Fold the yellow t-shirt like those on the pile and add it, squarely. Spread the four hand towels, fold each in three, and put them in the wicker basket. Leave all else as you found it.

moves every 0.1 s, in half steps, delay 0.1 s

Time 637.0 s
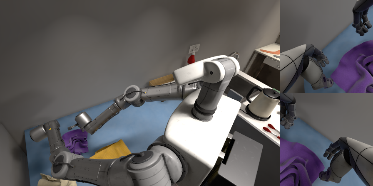C541 R411749433499600503451497587046t514520634i525582636m507582635r489582631e506660421 L371749411499600504536504407045t514480634i525419635m507418636r488418632e441674329

hold
hold
hold
L508494499
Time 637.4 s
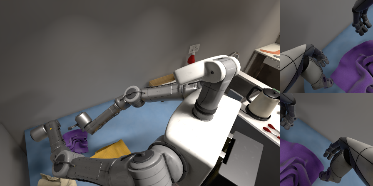C541 R411749433498600503451497587046t514520634i525582636m507582635r489582631e506660421 L371749412499600503536504407045t514480634i525419635m507418636r488418632e441674329

R508494501
R509494503
L508496499
hold
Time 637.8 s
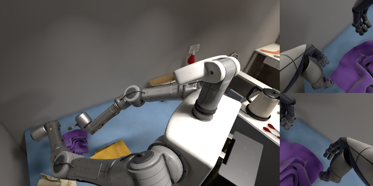C541 R412749433498600503451496587046t514520634i525582636m507582635r489582631e506660422 L371749412499600503536504407045t514480634i525419635m507418636r488418632e441674328

hold
R505500503500502500500 L504498501500498500500
R504502510500504500500 L505500503
R504504514500504502500 L507502505500498500500
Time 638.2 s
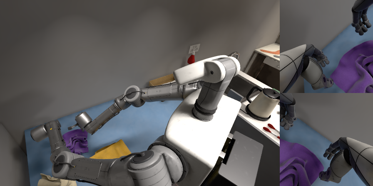C541 R411749434499600503451497587046t514520634i525582636m507582635r489582631e506660421 L371749412499600503537503407045t514480634i525419635m507418636r488418632e441674329

R506504511500504502500 L507502503500498500500
R505500505
R506496501
hold
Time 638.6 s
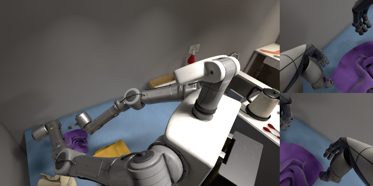C541 R411751436498600503454497589046t514520634i525582636m507582635r489582631e506662418 L372751413499600503538503407045t514480634i525419635m507418636r488418632e442674331

hold
R506496501
hold
hold
L508494501
